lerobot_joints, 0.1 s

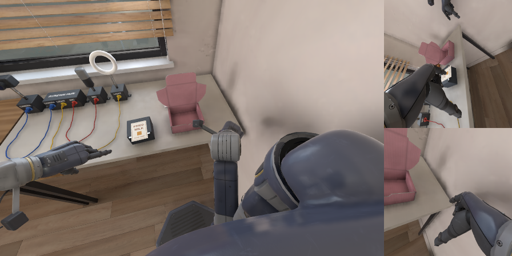R joints 68 -29 -76 144 -58 -86 34, 326 -266 137, 22 -5 -97, 50 -85 16, 72, tips 15 -12 123, 16 105 124, 6 44 75, -10 40 66, -22 39 60. L joints 87 60 -75 120 93 -74 -57, 398 220 174, 36 -4 -93, -21 97 -13, 72, tips 15 12 123, 16 -105 124, 6 -44 75, -10 -40 66, -22 -39 60. Torso joints 603. Base. Camera 99 -28 606, 55 -23 -80, -39 -92 0
{"right_j1.pos": 68.4, "right_j2.pos": -29.2, "right_j3.pos": -75.9, "right_j4.pos": 144.0, "right_j5.pos": -58.1, "right_j6.pos": -86.2, "right_j7.pos": 34.4, "right_grip.pos": 75, "right_thumb_x.pos": 15.1, "right_thumb_y.pos": -12.3, "right_thumb_z.pos": 123.0, "right_index_x.pos": 15.6, "right_index_y.pos": 105.4, "right_index_z.pos": 123.8, "right_middle_x.pos": 5.9, "right_middle_y.pos": 44.0, "right_middle_z.pos": 74.8, "right_ring_x.pos": -10.3, "right_ring_y.pos": 39.7, "right_ring_z.pos": 66.3, "right_little_x.pos": -21.6, "right_little_y.pos": 38.8, "right_little_z.pos": 60.3, "left_j1.pos": 86.5, "left_j2.pos": 59.9, "left_j3.pos": -75.2, "left_j4.pos": 119.6, "left_j5.pos": 92.8, "left_j6.pos": -74.0, "left_j7.pos": -56.7, "left_grip.pos": 75, "left_thumb_x.pos": 15.1, "left_thumb_y.pos": 12.3, "left_thumb_z.pos": 123.0, "left_index_x.pos": 15.6, "left_index_y.pos": -105.5, "left_index_z.pos": 123.8, "left_middle_x.pos": 5.9, "left_middle_y.pos": -43.9, "left_middle_z.pos": 74.8, "left_ring_x.pos": -10.2, "left_ring_y.pos": -39.9, "left_ring_z.pos": 66.4, "left_little_x.pos": -21.6, "left_little_y.pos": -38.9, "left_little_z.pos": 60.2, "t1.pos": 603.4, "forward.pos": 0.0, "left.pos": 0.0, "turn_left.pos": 0.0}

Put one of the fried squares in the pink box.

{"right_j1.pos": 68.6, "right_j2.pos": -29.1, "right_j3.pos": -76.2, "right_j4.pos": 143.8, "right_j5.pos": -58.2, "right_j6.pos": -86.3, "right_j7.pos": 34.5, "right_grip.pos": 75, "right_thumb_x.pos": 14.9, "right_thumb_y.pos": -12.0, "right_thumb_z.pos": 123.1, "right_index_x.pos": 15.8, "right_index_y.pos": 105.6, "right_index_z.pos": 124.2, "right_middle_x.pos": 5.8, "right_middle_y.pos": 43.3, "right_middle_z.pos": 75.1, "right_ring_x.pos": -10.4, "right_ring_y.pos": 39.8, "right_ring_z.pos": 66.9, "right_little_x.pos": -21.4, "right_little_y.pos": 38.8, "right_little_z.pos": 60.2, "left_j1.pos": 86.5, "left_j2.pos": 59.8, "left_j3.pos": -75.2, "left_j4.pos": 119.4, "left_j5.pos": 92.8, "left_j6.pos": -74.0, "left_j7.pos": -56.9, "left_grip.pos": 75, "left_thumb_x.pos": 15.0, "left_thumb_y.pos": 11.9, "left_thumb_z.pos": 123.1, "left_index_x.pos": 15.8, "left_index_y.pos": -105.6, "left_index_z.pos": 124.2, "left_middle_x.pos": 5.8, "left_middle_y.pos": -43.2, "left_middle_z.pos": 75.0, "left_ring_x.pos": -10.3, "left_ring_y.pos": -40.0, "left_ring_z.pos": 66.4, "left_little_x.pos": -21.3, "left_little_y.pos": -38.8, "left_little_z.pos": 60.7, "t1.pos": 603.4, "forward.pos": 2.2, "left.pos": 2.4, "turn_left.pos": -0.5}
